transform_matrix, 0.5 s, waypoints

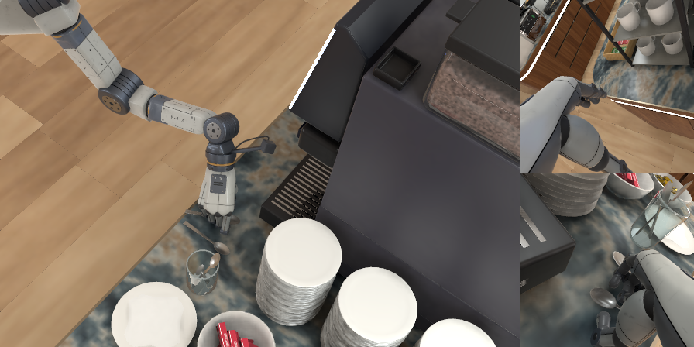R 410 -524 2, 16 -5 -99, -30 -95 0, 21, tips 16 22 106, 17 72 108, 7 43 74, -10 40 66, -21 39 60. L 525 -82 388, 0 0 -100, -100 0 0, 96, tips 15 12 123, 21 -106 124, 4 -106 125, -13 -107 122, -28 -104 102. Camera 240 -1257 1322, 16 53 -83, 98 -15 10
right matrix: 0.940 -0.300 0.160 0.410 -0.297 -0.954 -0.047 -0.524 0.167 -0.004 -0.986 0.002; gripper: 0.021; thumb: 0.016 0.022 0.106; index: 0.017 0.072 0.108; middle: 0.007 0.043 0.074; ring: -0.010 0.040 0.066; little: -0.021 0.039 0.060
left matrix: 0.002 -1.000 -0.001 0.525 -1.000 -0.002 0.000 -0.082 0.000 0.001 -1.000 0.388; gripper: 0.096; thumb: 0.015 0.012 0.123; index: 0.021 -0.106 0.124; middle: 0.004 -0.106 0.125; ring: -0.013 -0.107 0.122; little: -0.028 -0.104 0.102

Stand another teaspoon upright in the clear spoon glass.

right matrix: 0.940 -0.300 0.160 0.410 -0.296 -0.954 -0.046 -0.524 0.167 -0.004 -0.986 -0.004; thumb: 0.017 0.022 0.106; middle: 0.007 0.044 0.073; little: -0.021 0.039 0.059
left matrix: 0.001 -1.000 -0.001 0.525 -1.000 -0.001 0.001 -0.082 -0.001 0.001 -1.000 0.388
